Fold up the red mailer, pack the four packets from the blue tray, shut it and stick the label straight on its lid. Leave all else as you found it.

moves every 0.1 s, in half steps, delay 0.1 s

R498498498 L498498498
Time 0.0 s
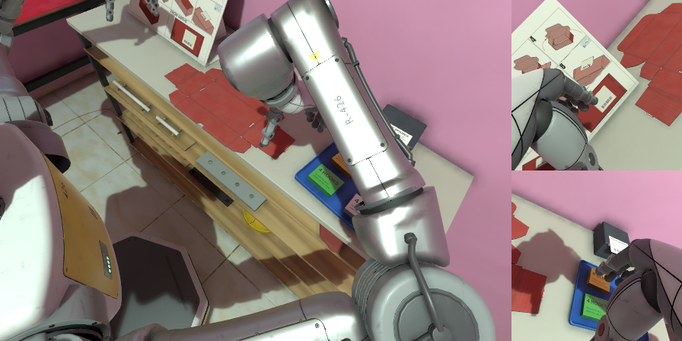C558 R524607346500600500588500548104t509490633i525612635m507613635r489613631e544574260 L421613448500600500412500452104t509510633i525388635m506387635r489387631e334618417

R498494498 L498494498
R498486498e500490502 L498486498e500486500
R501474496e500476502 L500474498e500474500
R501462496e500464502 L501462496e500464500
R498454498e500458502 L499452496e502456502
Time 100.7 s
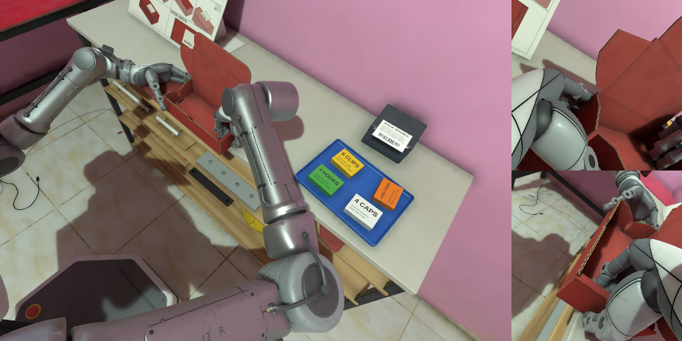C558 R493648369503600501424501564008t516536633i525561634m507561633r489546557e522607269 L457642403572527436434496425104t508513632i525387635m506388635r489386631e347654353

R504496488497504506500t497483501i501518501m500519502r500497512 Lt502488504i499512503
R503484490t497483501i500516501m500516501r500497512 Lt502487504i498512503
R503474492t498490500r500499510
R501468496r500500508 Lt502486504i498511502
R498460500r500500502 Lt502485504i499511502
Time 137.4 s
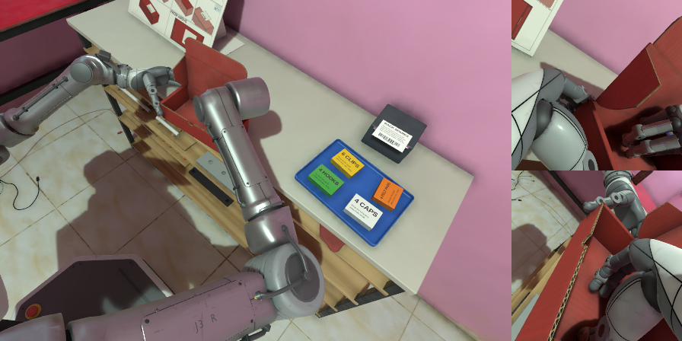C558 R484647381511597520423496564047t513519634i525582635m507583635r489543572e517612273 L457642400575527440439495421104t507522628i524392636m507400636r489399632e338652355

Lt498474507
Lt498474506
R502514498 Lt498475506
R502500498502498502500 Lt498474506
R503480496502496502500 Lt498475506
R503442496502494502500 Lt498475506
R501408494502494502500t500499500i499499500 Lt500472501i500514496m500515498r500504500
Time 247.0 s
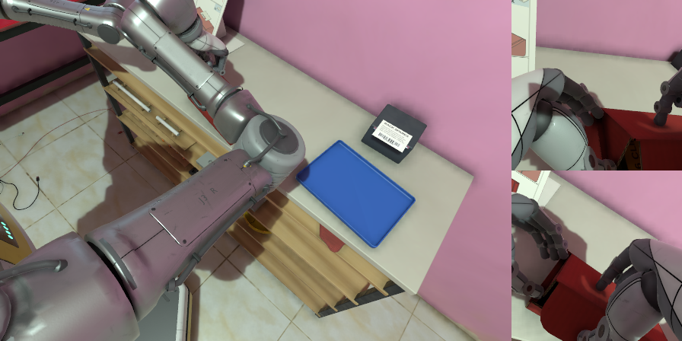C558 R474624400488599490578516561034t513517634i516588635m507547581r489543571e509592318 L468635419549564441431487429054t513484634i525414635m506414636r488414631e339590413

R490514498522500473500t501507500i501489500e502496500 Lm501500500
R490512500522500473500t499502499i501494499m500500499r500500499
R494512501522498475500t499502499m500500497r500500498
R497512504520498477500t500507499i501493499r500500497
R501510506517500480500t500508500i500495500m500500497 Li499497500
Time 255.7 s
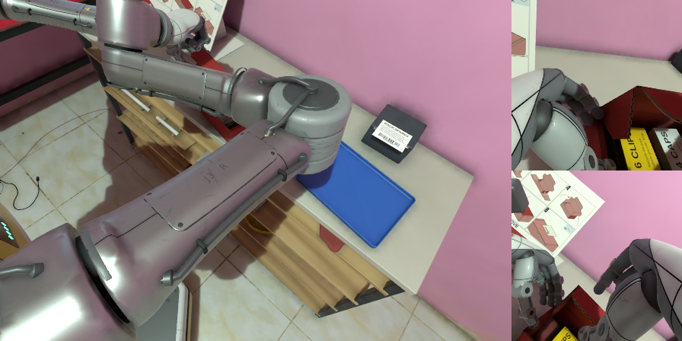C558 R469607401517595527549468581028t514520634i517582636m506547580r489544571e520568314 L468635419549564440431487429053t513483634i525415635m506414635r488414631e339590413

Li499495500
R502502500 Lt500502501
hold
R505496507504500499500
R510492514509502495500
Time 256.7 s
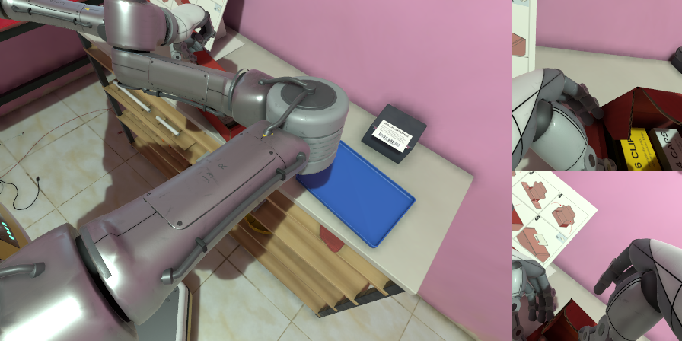C558 R472606407521591534548459578028t513520634i517582636m506547580r489544571e520569314 L468635419549564440431487429053t513483634i525414635m507414635r488414631e339590413

R493528491507500497500e496518501
R488532488507500495500
R490532488507500495500
R493530493509500495500
R499528496509500495500 Lm500501500
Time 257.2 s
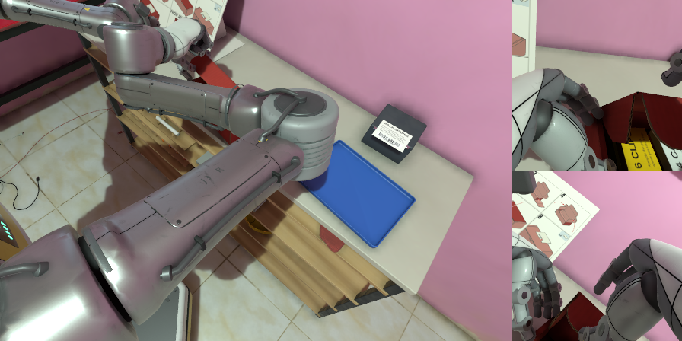C558 R470613406525588540546453575029t513519634i517582636m506547580r489544571e519574315 L468635419549564441431487429053t513484634i525414635m507414635r488414631e339590413

R502524498509500495500
R504522499509500495500
R502514498
R502506498502500498500t500501499
R502502500
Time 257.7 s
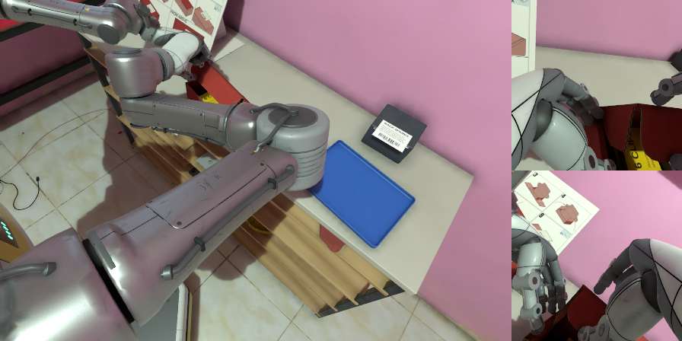C558 R470618405528584546544446572028t513520634i517582636m506547580r489544571e518580314 L468635419549564441431487429053t513484634i525414635m507414635r488414631e339590413

Li499496500
Rt500501500i500499500
R504508499t501504501i500496500e502498498
R509520497e503504496
R512522500t500503500
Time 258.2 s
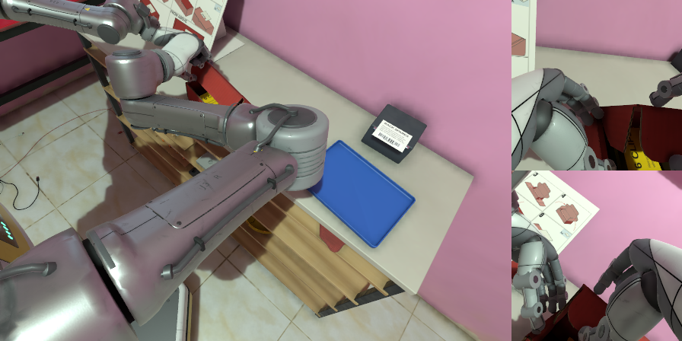C558 R470619405529584546544446571028t514520634i517581636m506547580r489544571e518580314 L468635419549564441431487429053t513484634i525414635m506414635r488414631e339590413

R514520504498500502500t500507499i500491499m500500498r500500498 Li498496500
R511518506t501510498i501488498m501500497r500500497
R510518503t500511498i501488498m501500496r500500497
R506518501t501513498i502488498m500500497r500500497
R504518501t500513498i501488498m500500497r500500497
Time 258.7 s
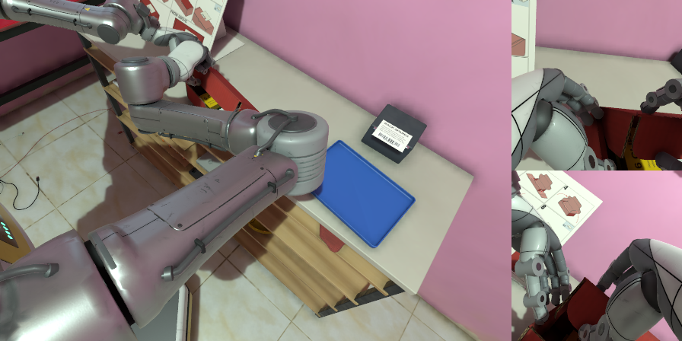C558 R472624406528584546544446572023t514522634i516578635m507547577r489544569e518582313 L468635419549564441431487429053t513484634i525414635m506414635r488414631e339590413

R504518501t501514497i502487497m500500497r500500497
R502518498500500498500t500512498i501489498m500500497r500500497 Lm500501501
R502514498t500509498i501492499m500500497r500501497
Rt500507499i501494500m500500497r500501497 Li499497501
Rt500506499i501495500m500500497
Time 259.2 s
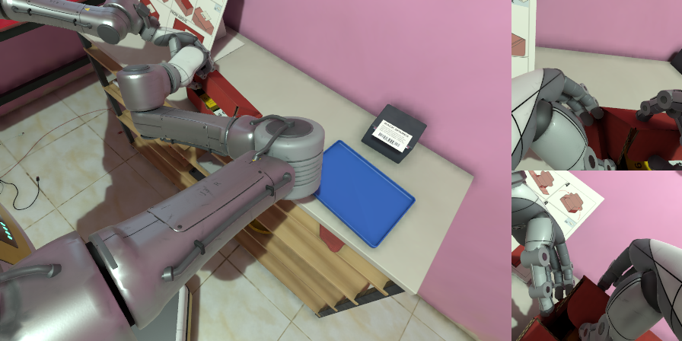C558 R473627406529583547544445571022t514523634i516576635m507547572r489544564e518585313 L468635419549564441431487429053t513484634i525414635m506414635r488414631e339590413

Rt499505499i500496499m500501498r500501499
Rt499502500i500498500m500501500r500501500 Lm501500500
R500506498498498502500t499502500i500499500m500501502r500500502
R498506498495498503500t499502499i500498500m500500504r500499503 Lt500502501i499496500
R499508496493500503500t499503500r500499503
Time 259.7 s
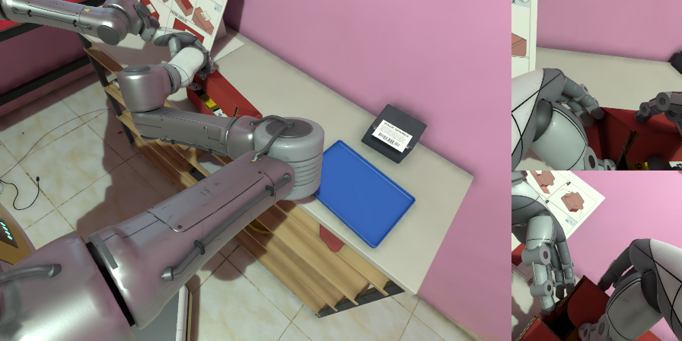C558 R472628406528584546544446572024t514523634i516578635m507548570r489545562e518585313 L468635419550564441431488428053t513484634i525415636m506415636r488414631e339591413

R497508495493500503500t499503500m500499503r500500502e500496502
R496510497495500503500t499505499i501495499e500496502
R498508498495500503500t499506499m500500499 Lm501500499
R500508498493500505500t499506499i501496500r500500499
R500506500491498507500t499506499i501495500 Li499497499
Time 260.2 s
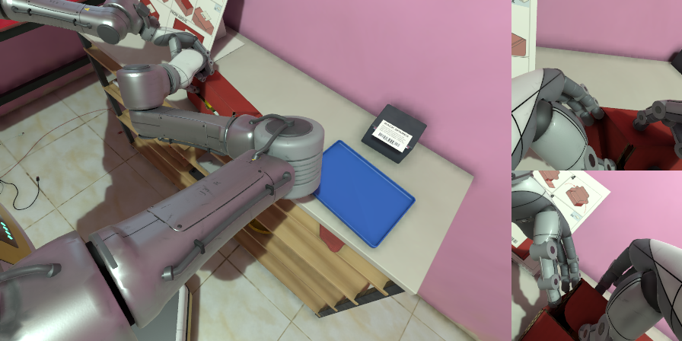C558 R471629405526587543545450574023t514522634i516577635m507547574r489545566e518585313 L468635419549564441431487429053t513484634i525414636m507414636r488414631e339590413

R500506500487498508500t499507499i501494500m500500498r500501498
R502506502482500509500t499506499i501496500r500501498
R502506502480500511500t498504499i500498500
R500506502480500511500t499503499i500501500m500500501r500499500 Lm499500500
R498506498480500513500t499502500m500500502r500499502e499482506 Lt499503500i500498501m499500501
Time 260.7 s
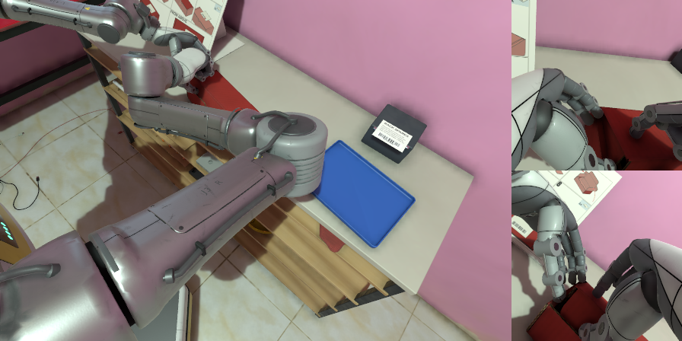C558 R471631405519593531549463579022t514523634i517575635m507547571r489546563e518583313 L468635419549564440431487429053t513483634i525413635m507414635r488414631e339590413

R497506495478500513500t499500500m500500503r500499503
R499504496484500510500m500500503r500499503
Ri499500500m500500507r500499506 Li499498500
R500502498
Rr500500504
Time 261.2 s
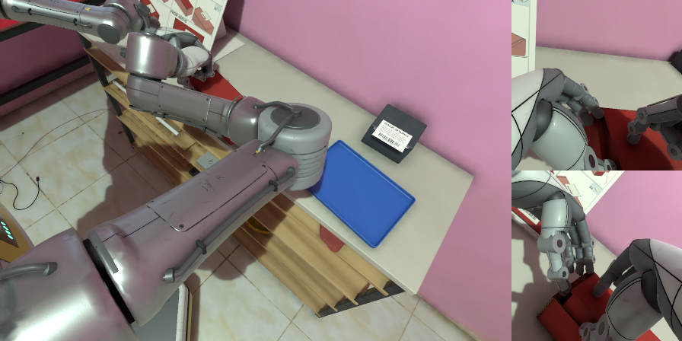C558 R470632404511598518551479583022t514524634i516578635m507547576r489544567e518580314 L468635419549564441431487429054t513484634i525414635m506414635r488414631e339590413

Rt500498500i500501500 Li499499500
R499502492495500503500t499496500i500503500
R496504483489500506500i500504500 Li499499501
R497506481487500506500
R496510483489500506500 Lm501500500
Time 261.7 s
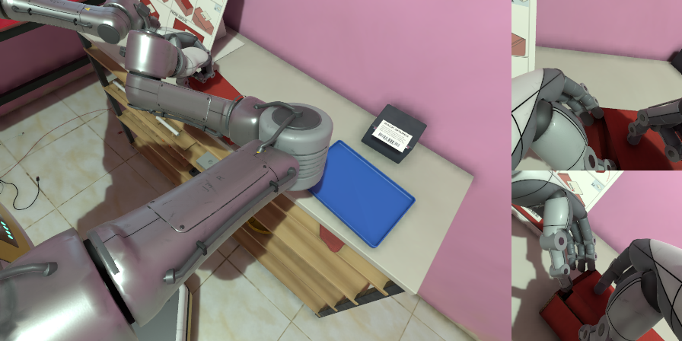C558 R469632402509599515551483584028t514521634i516584636m507547580r489544571e518580314 L468635419549564441431487429054t513484634i525414635m506414635r488414631e339590413

R496516487491500505500i501496500 Li499499500
R496520489493500503500i501495500
R497520491493500503500i501492500
Ri501490499 Li499500500
Ri501493499
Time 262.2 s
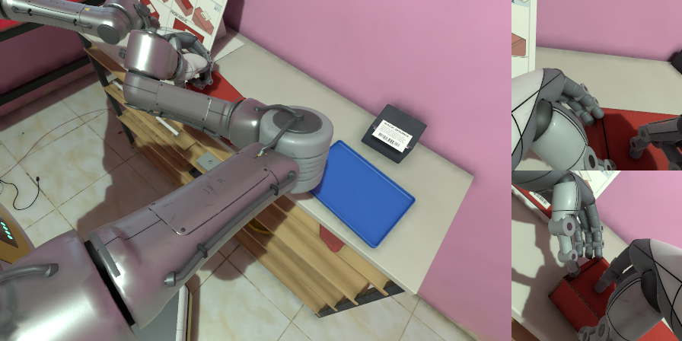C558 R468635399505600508552490585030t514520634i516585636m507547580r489544571e518581313 L468635419549564441431487429054t513484634i525414636m507414635r488414631e339590413

Ri501493499 Lm500499500
Rt500499500i501496500 L499518494
R502480498502500498500t500503500i500496500 L499504496
R505454497507500497500t501506500i500493500 L497486495i499500499
R511446496509500495500t501510500i499492500e513470494 L496470497
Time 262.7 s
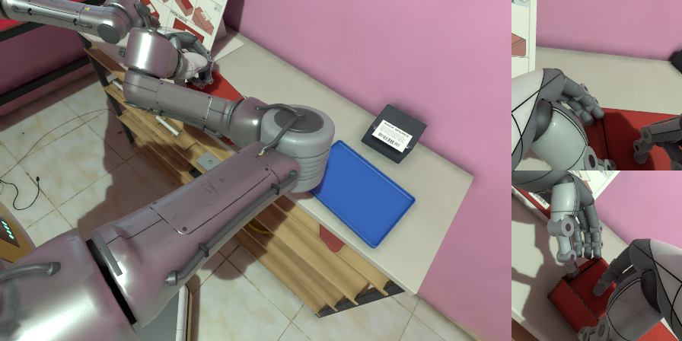C558 R468633399506599509552489585026t514521634i517579635m507547580r489544571e519580313 L468635419549564441431487429055t513485634i525414636m507414635r488414631e339590413

R514454490509500493500t500501500i500499500e516472490 L496462499t500499500
R525464484511502494500t501509498i501491498m500500498r500500499e521484481 L496470501502502498500m500501500
R542470478511502494500t500500501i500499500m499500500r500499500e529488470 L493482505502504498500t500498500i501500501
R561474471511502492500t500503501i499498501e539488455 L493486507504508499500
R574474465511502492500t500501501i499500501m500500501r500500501e548492441 L493488507509512497500
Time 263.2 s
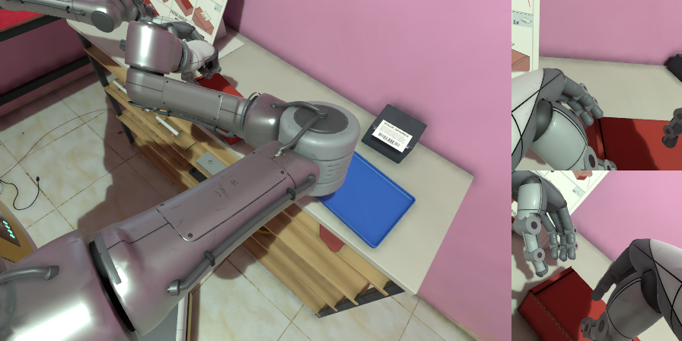C558 R476622396512598518551478583014t515529634i517571634m507547579r489543571e524574309 L466628421548564441430489430055t513485634i525414635m507414635r488414631e337585414

R590476455513502492500t501507498i501495499r500501500e554490425 L493490509511516494500
R603478447513504492500t502518495i503483495m500500497r500501497e559490408 L490490511513520492500
R618482441513504492500t500501500i500499500m500500501r499500500e559490390 L490490513518524491500
R631484437514504490500t500503500i500498500m500500499r500500499e556492375 L490490513520528491500
R640486432512504490500t498491503i498509503m500500502r500500502e547494368 L488492512522532491500
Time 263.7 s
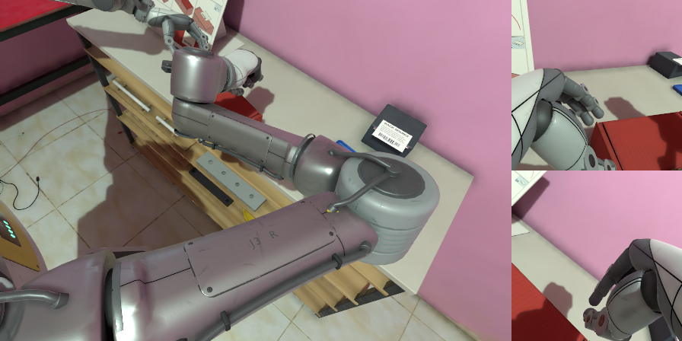C558 R504616384520593530552464578001t517538633i518564634m507547579r489544570e539571286 L464626424542569441418502443054t513484634i525414636m507415635r488414631e337582414

R642488431511504492500t499495501i499504501e535490366 L488492514522532489500
R642490431513504492500e525488366 L488494514522532489500
R640492430513506492500e513490373 L488496512522532489500
R640496430511506492500e504494383 L488496514522532489500
R642494433511504492500e496490392 L488494514522532489500e518514499
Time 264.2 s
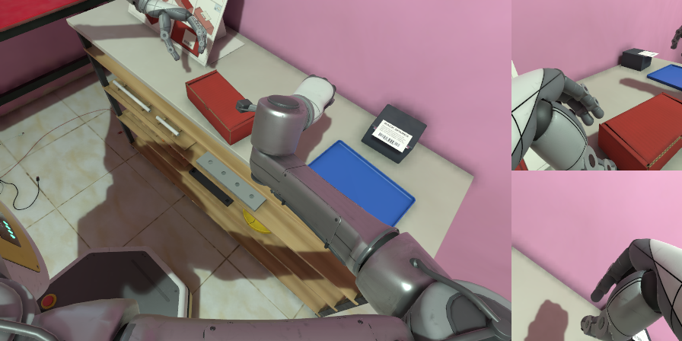C558 R542613366529587539551452571010t515532634i517569635m507547580r489544571e548568249 L460625429532577445406520472054t513484634i525414636m507415635r488414631e340587414

R642498431511504492500e492494406 L486498512522532489500e530520503
R642496431513506492500e488500417 L488494514520532489500e522514499
R640498432513504492500e486508431 L490498511518526491500e530514503
R636498434511504492500e488518448 L493498507513520494500
R592500453507504495500e491516468 L495498503507512497500
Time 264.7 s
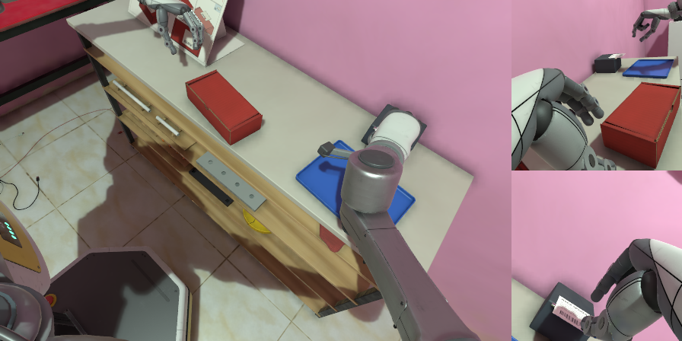C558 R581612348537580547550441563010t515532634i517569635m507547580r489544571e545566224 L457624432526583451405532503054t513484634i525414636m507415635r488414631e345590414

R536502479
hold
L496500501
hold
hold
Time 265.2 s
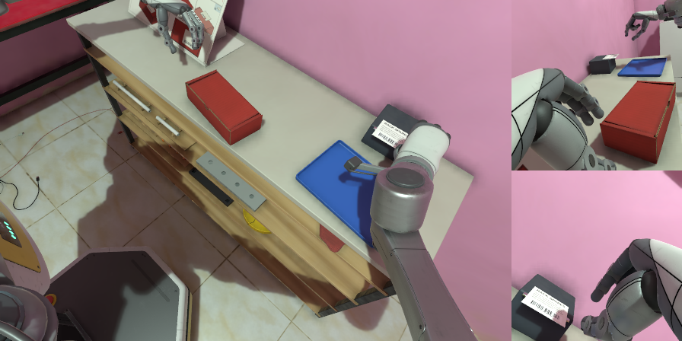C558 R590612344539579548550439561010t515532634i517569635m507547580r489544571e544567219 L457624433525584452406532506054t513484634i525414636m507415635r488414631e347591414

hold
R496496501
L496500499
hold
L498498500
hold
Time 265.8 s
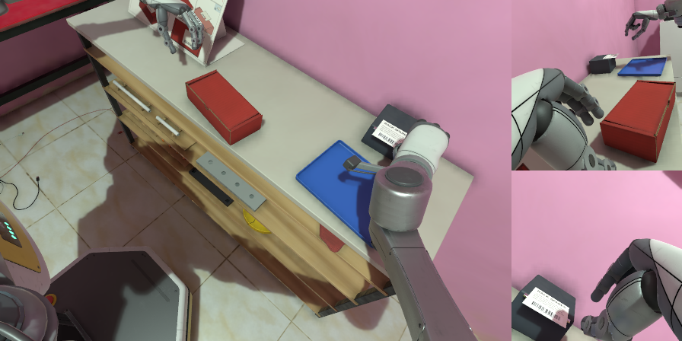C558 R589612344539579548550439561010t515532634i517569635m507547580r489544571e544567220 L456625433525584452405532506054t513484634i525414636m507415635r488414631e347591414

R502510502502500498500 L503496494506506503500t500502500i500498500m500497500r500497500
R506544511509500493500 L508494487521522509500t499506500i500494500m500493500r500494500
R512572516514500488500 L515492480532536513500t499507500i500493500m500492500r500492500
R515576519514500488500e490604527 L520490477536542516500
R517562519513500492500e488588528 L518488474536542516500
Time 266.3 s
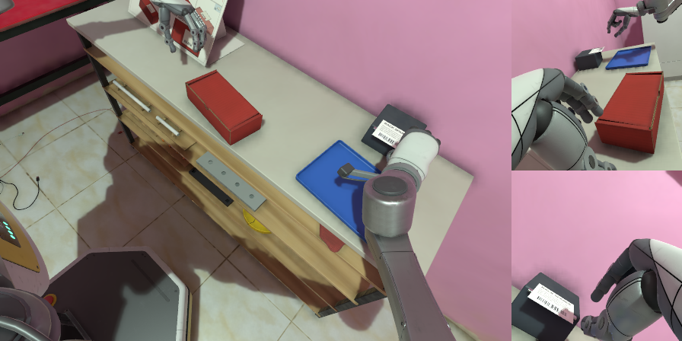C558 R591620347542574552547433558010t515532634i517569635m507547580r489544571e543579222 L458624431514591461406525524064t512489634i525409636m507409635r488408631e353588416

R517542521509500493500 L516488476536542516500
R515528522505500495500 L514490476536542516500
R518514527505500497500 L516490476536542516500
R520508527 L514492474536542516500
R522504528502500498500 L514494474536542516500
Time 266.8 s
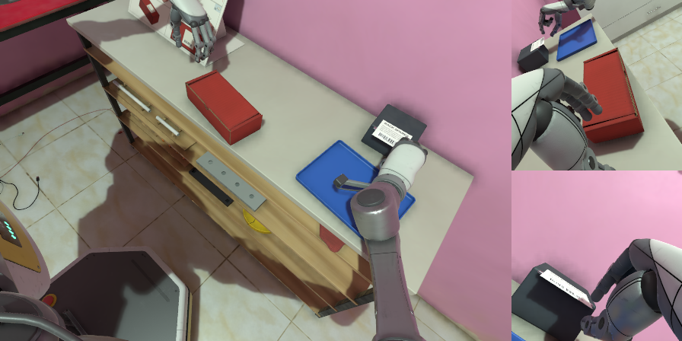C558 R597631353546568557543426553010t515531634i517569635m507547580r489544571e541596229 L462622426490599493422497563068t512491634i525407636m507406635r488405631e368580418

R518498525 L512494477530534513500
R508498513e502504525 L506494489517518507500
Le512490500
hold
L496498499
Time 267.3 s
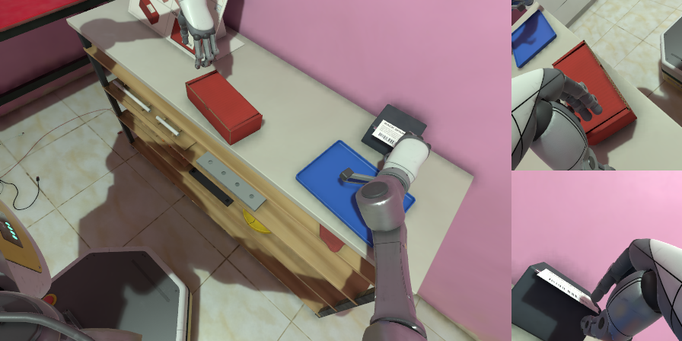C558 R601632358546567558542426552010t515531634i517569635m507547580r489544571e541598235 L464621423482597517441475577069t512491634i525407636m507406635r488405631e376575418

hold
Rt500501500
Rt501504500i500497500
Rt501505500i500496500
hold
Rt500504500i500496500
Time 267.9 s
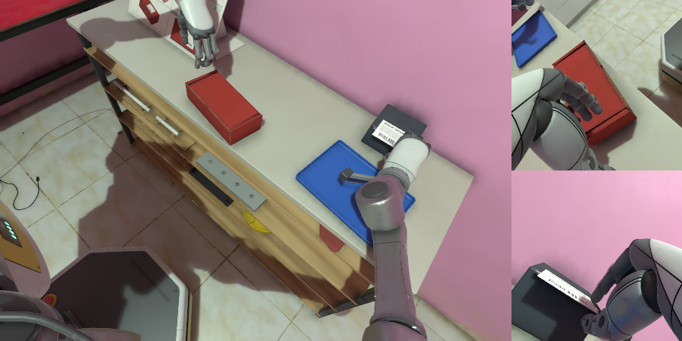C558 R601632358547567558542426552006t516534634i517567635m507547580r489544571e541598235 L464621423483597517440476576069t512491634i525407636m507406635r488405631e376575418

Rt500504500i500496500
Ri500496500
Rt501504500i501496500
Rt501504500i501496500
Ri501495500
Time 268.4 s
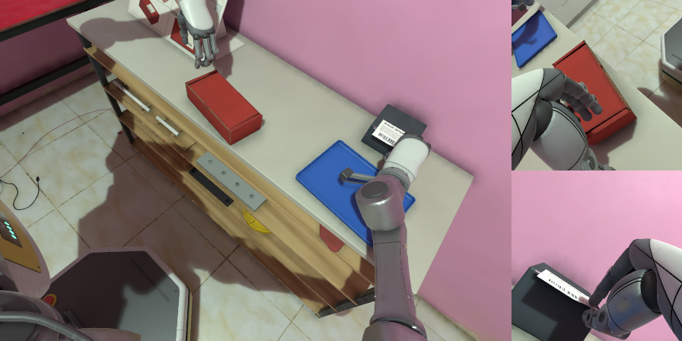C558 R601632358547567558542426552000t517540634i517562635m507547580r489544571e541598235 L464621423483597517440476576069t512491634i525407636m507406635r488405631e376575418

Rt501504500i500501500
Rt501505500
Rt500504499i500494498
Rt501514494i503481493m500500498r500500498
Rt502523489i505470487m500500496r500500497
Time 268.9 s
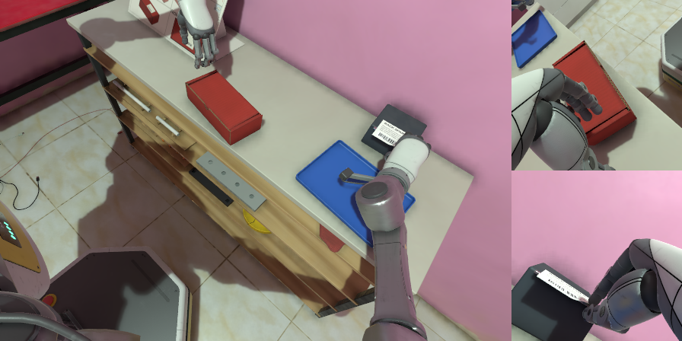C558 R601632358547567558542426552000t517544635i517562636m507547580r489544571e541598235 L464621423483597517440476576069t512491634i525407636m507406635r488405631e376575418

Rt503527486i507468484r500500497
Rt503526487i506469484m500500497r500500497
Rt502525488m500500497r500500497
Rt502524488m500500497r500500497
Rt502524488m500500497r500500497
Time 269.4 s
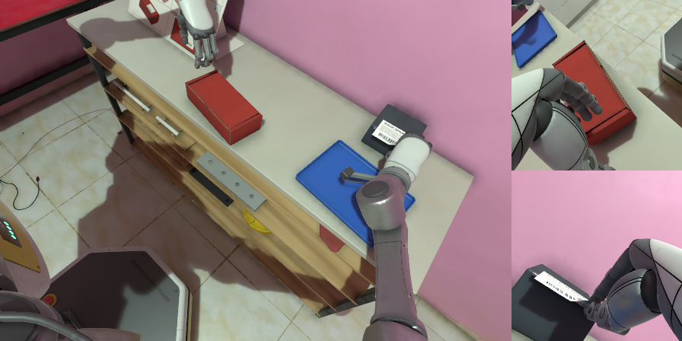C558 R601631358547566558542425552000t518547633i518558635m507547575r489544567e541598235 L464621423483597517440476576069t512491634i525407636m507406635r488405631e376575418

Rt502524488m500500497r500501497
Rt502524488m500500497r500501497
Rt502524488m500500497r500501497
Rt501524488m500500497
Rt501524488m500501497r500501498
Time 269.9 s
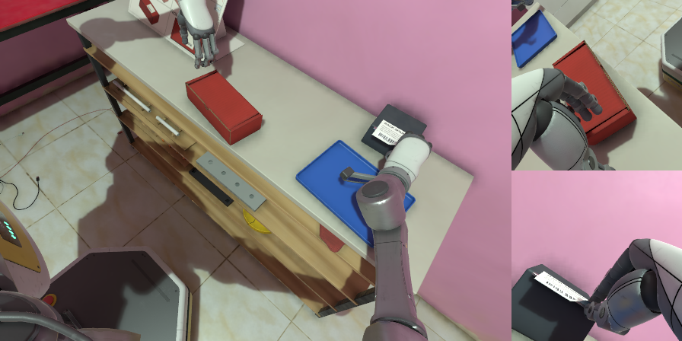C558 R601631358547566558542425552000t518547633i518558635m507547571r489545562e541598235 L464621423483597517440476576069t512491634i525407636m507406635r488405631e376575418

R496502499498500502500t501524488
R496500499495500503500t501523489r500501499
R497494504491500507500t501523489
R501486508486500510500t501524489i506469484
R504480513481498515500t501524489
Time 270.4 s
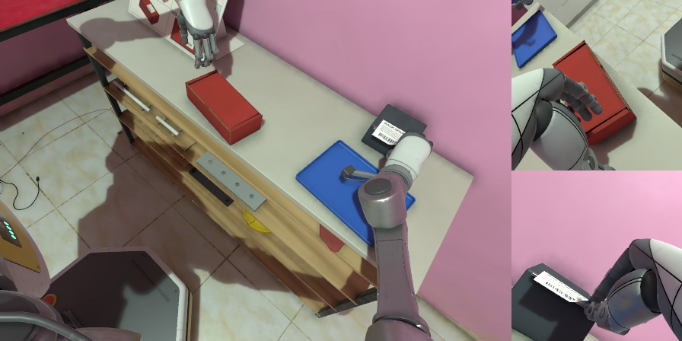C558 R601631358545569556544428554000t518547633i518558635m507548568r489546560e542595235 L464621423483597517440476576069t512491634i525407636m507406635r488405631e376575418

R507474517475498520500t501524489
R511470520472500522500t501524488i506471484
R513468520473502520500t501524488
R514470516475502518500t501524489
R512468514477500517500t501523489
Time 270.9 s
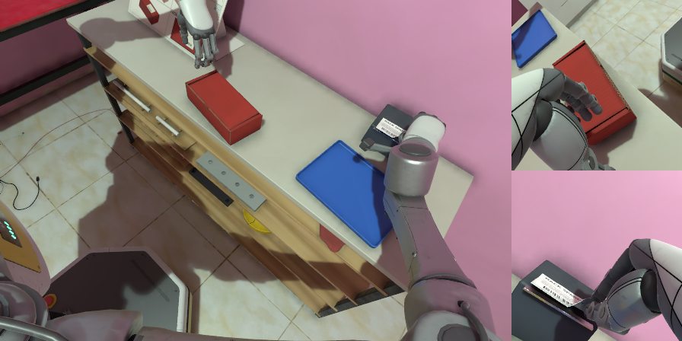C558 R604626363531586540554449567000t518547633i518557635m507548568r489546560e547571245 L464621423482597517440476576069t512491634i525407636m507406635r488405631e376575418

R512468514480500513500t501523489
R512468516484502512500t501524489
R510466512489502506500t501524489
R507464509493500503500t501523489
R502462502500500498500t501523489
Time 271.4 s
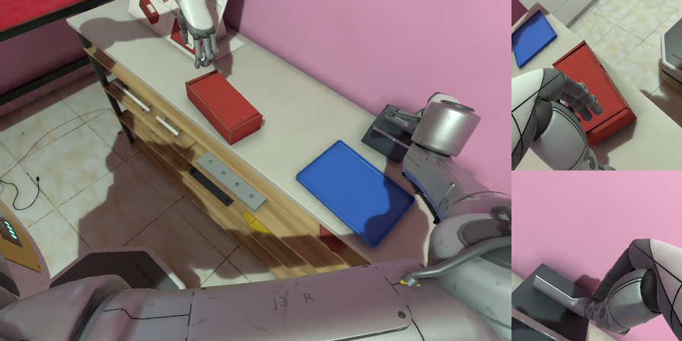C558 R607619366520594526559467574000t518547633i518557635m507548568r489546560e546548259 L464621423483597517440476576069t512491634i525407636m507406635r488405631e376575418

R496456499509502493500t500523489
R488466496514502488500t500523489
R479484495514500486500t500523489
R444498495517502484500t500523489e509550455
R403504497517504482500t500523489
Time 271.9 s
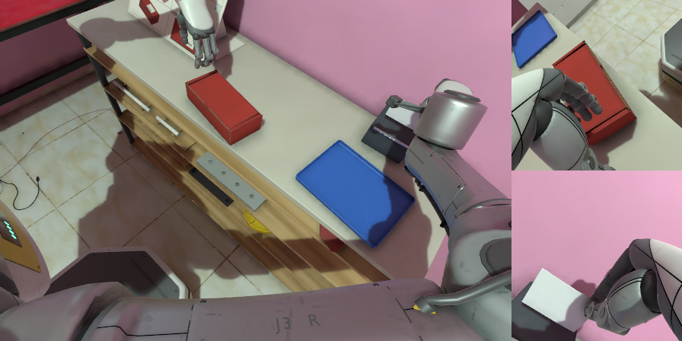C558 R606610367527591532557458571000t518547633i518557635m507548568r489546560e547549253 L464621423483597517440476576069t512491634i525407636m507406635r488405631e376575418

R366504500519504481500t500523489i506470483
R344506500519506481500t500523489e504540486
R334508503517506482500t500523489e502536514
R331508506515506482500t500523489e502540543
R331512508513506482500t500523489e498556566
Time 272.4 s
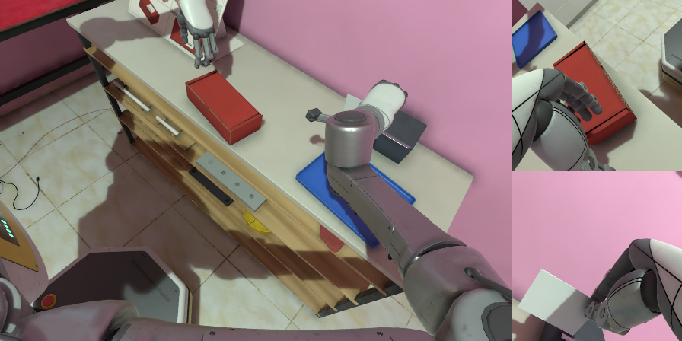C558 R572611367544578544551438559000t518547633i518557635m507548568r489546560e548559246 L464621423483597517440476576069t512491634i525407636m507406635r488405631e376574418

R330510510513506482500t500523489e491564588 L498496500500500500500
R330514510513506484500t500523489e482572606
R332510513515506484500t500523489e467580622
R335516517515506482500t500523489e449592634
R341514524515506480500t500523489e430610629
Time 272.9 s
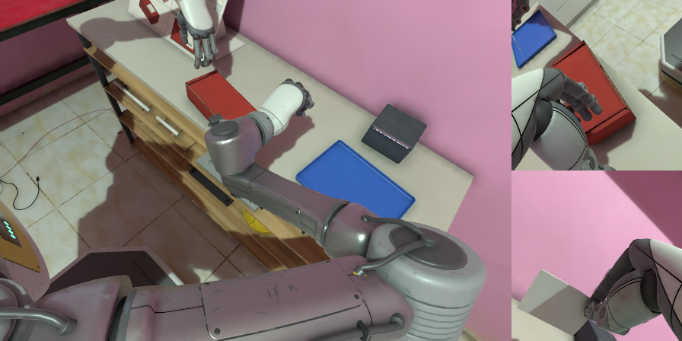C558 R528614370558564550543424548000t518547633i518557635m507548568r489546560e544576269 L464621423482597517440476577069t512491634i525407636m507406635r488405631e376575418

R366516528513506482500t500523489e422620599
R398516533512504486500t500523489e425610567
R428518533512502488500t500523489e436586545
R450522533510500487500t500523489e447566528
R465524531510500489500t500523489e455556515 L500498498
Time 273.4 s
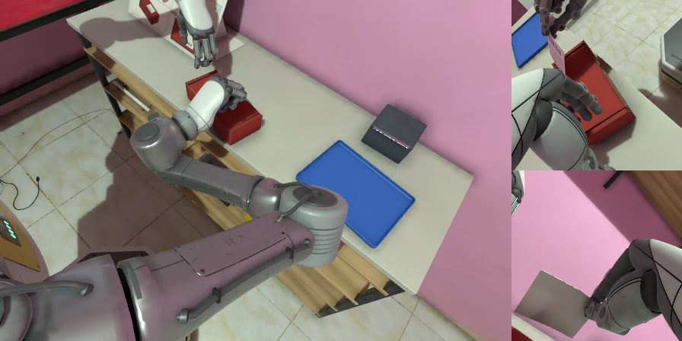C558 R497617379569548554532413537000t518547633i518557635m507548568r489546560e526603293 L464621423482597517440476577069t512491634i525407636m507406635r488405631e376575418

R472524526507498491500t500523489e460550508
R481516515505498495500t500523489e475532502
Rt500523489
Rt500523489
Rt500523489
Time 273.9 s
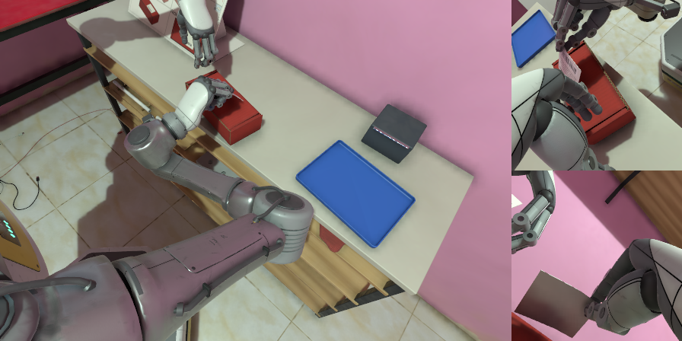C558 R491622385572541557526409532000t518547633i518557635m507548568r489546560e517613296 L464621424482597517440476577069t512491634i525407636m507406635r488405631e376574418

Rt499523489
Rt499523489
Rt499523489
R503498496t499523489
R503498494t499523489
Rt499522489
